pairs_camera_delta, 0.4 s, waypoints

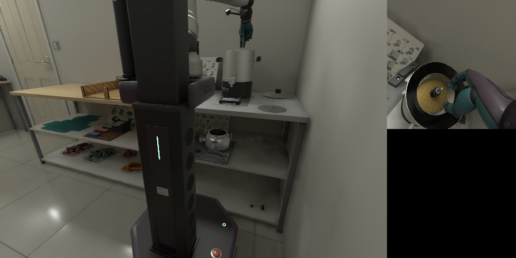R 306 -530 1139, -1 92 39, 36 -36 86, 35, tips 15 23 124, 23 72 125, 6 73 125, -10 40 65, -21 39 59. Base. Camera 1044, -2 -93 -37

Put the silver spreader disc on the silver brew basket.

position x=+42 y=+45 z=-115 rotation rx=-0.6 ry=+0.1 rz=-0.2 grip=+3 thumb thumb_x=+0 thumb_y=-3 thumb_z=+1 index index_x=+0 index_y=+1 index_z=+0 middle middle_x=+0 middle_y=+0 middle_z=+1 ring ring_x=+0 ring_y=+0 ring_z=+1 little little_x=+0 little_y=+0 little_z=+1
